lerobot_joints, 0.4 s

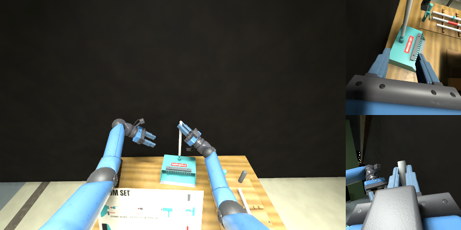R joints -1 33 56 125 -60 -110, 734 -45 380, 49 72 49, 83 -56 -1, 15. L joints 8 52 46 52 -97 95, 716 125 268, 7 -78 -62, -100 -9 1, 56. Torso joints 488. Base. Head 0 34. Camera 119 0 877, 82 0 -57, 0 -100 0
{"right_j1.pos": -1.1, "right_j2.pos": 32.8, "right_j3.pos": 56.5, "right_j4.pos": 125.3, "right_j5.pos": -60.1, "right_j6.pos": -109.8, "right_grip.pos": 16, "left_j1.pos": 7.8, "left_j2.pos": 51.6, "left_j3.pos": 46.2, "left_j4.pos": 52.4, "left_j5.pos": -97.2, "left_j6.pos": 94.7, "left_grip.pos": 59, "t1.pos": 488.5, "forward.pos": 0.0, "left.pos": 0.0, "turn_left.pos": 0.0, "pan.pos": 0.1, "tilt.pos": 34.4}

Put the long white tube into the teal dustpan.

{"right_j1.pos": -1.1, "right_j2.pos": 33.5, "right_j3.pos": 53.1, "right_j4.pos": 126.4, "right_j5.pos": -61.5, "right_j6.pos": -112.2, "right_grip.pos": 0, "left_j1.pos": 7.8, "left_j2.pos": 52.0, "left_j3.pos": 45.1, "left_j4.pos": 52.3, "left_j5.pos": -96.8, "left_j6.pos": 94.3, "left_grip.pos": 59, "t1.pos": 488.4, "forward.pos": -0.2, "left.pos": 0.0, "turn_left.pos": 0.0, "pan.pos": 0.3, "tilt.pos": 34.5}
